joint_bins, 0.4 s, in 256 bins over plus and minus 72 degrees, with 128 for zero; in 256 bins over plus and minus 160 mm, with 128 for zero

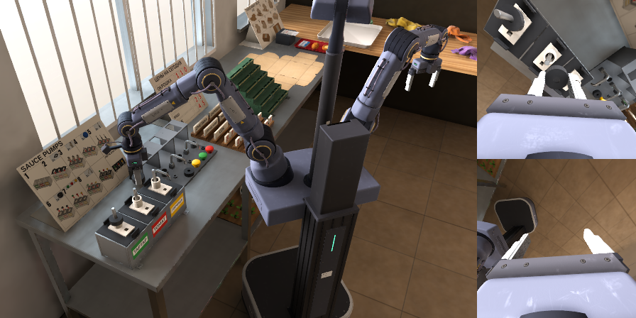R joints 42 -6 -20 87 -11 80 -62, 182 -566 377, 0 0 -100, 0 -100 0, 110. L joints 78 11 -7 88 -1 61 2, 101 648 248, 0 0 -100, 100 -6 0, 44. Torso joints 579. Base. Camera -1102 655 1232, 75 -24 -62, -30 -95 0

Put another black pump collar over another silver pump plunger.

128 128 128 128 128 128 128 255 132 133 126 123 131 128 134 74 128 128 128 128
